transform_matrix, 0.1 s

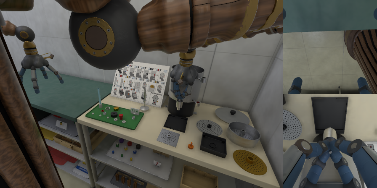R 550 -346 194, 14 0 -99, 70 71 10, 1, tips 0 -10 179, 11 0 178, 0 11 179, -10 0 179. L 355 474 188, 1 0 -100, 68 -74 0, 195, tips 0 110 179, 110 0 179, 0 -110 179, -110 0 179. Base. Camera -147 -403 548, 82 34 -46, 39 -92 2
right matrix: -0.698 0.702 0.142 0.550 0.709 0.705 0.000 -0.346 -0.100 0.100 -0.990 0.194; gripper: 0.001; thumb: 0.000 -0.010 0.179; index: 0.011 0.000 0.178; middle: 0.000 0.011 0.179; ring: -0.010 0.000 0.179
left matrix: 0.736 0.677 0.008 0.355 0.677 -0.736 0.004 0.474 0.008 0.002 -1.000 0.188; gripper: 0.195; thumb: 0.000 0.110 0.179; index: 0.110 0.000 0.179; middle: 0.000 -0.110 0.179; ring: -0.110 0.000 0.179
base: 0.000 0.000 0.000

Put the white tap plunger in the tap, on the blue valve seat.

right matrix: -0.698 0.702 0.142 0.550 0.709 0.705 0.000 -0.345 -0.100 0.101 -0.990 0.191; gripper: 0.000; thumb: 0.000 0.002 0.172; index: -0.007 0.000 0.168; middle: 0.001 -0.007 0.168; ring: 0.007 0.000 0.169
left matrix: 0.736 0.677 0.008 0.354 0.677 -0.736 0.004 0.474 0.008 0.003 -1.000 0.189
